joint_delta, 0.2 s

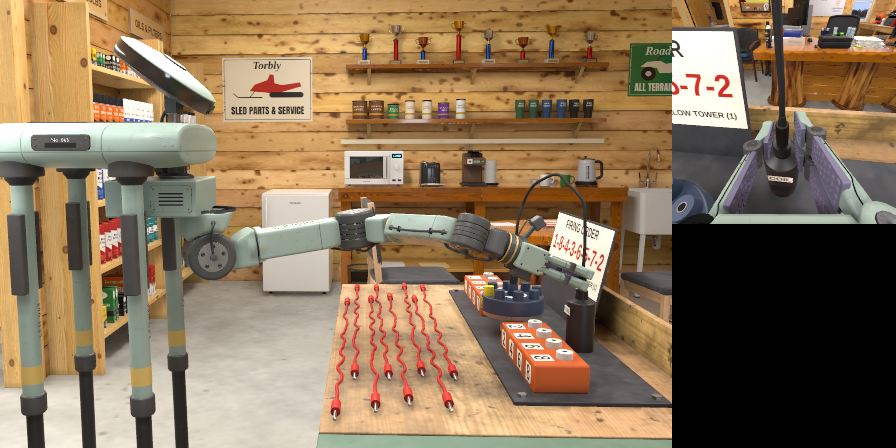R joints -23 97 88 79 -33 -64 106, 1026 -151 163, 93 7 -37, 8 -100 0, 24. Torso joints 567. Base. Camera 563 -1467 432, -3 99 -12, 100 3 0

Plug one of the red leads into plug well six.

R486504495537499478490506 B500500500
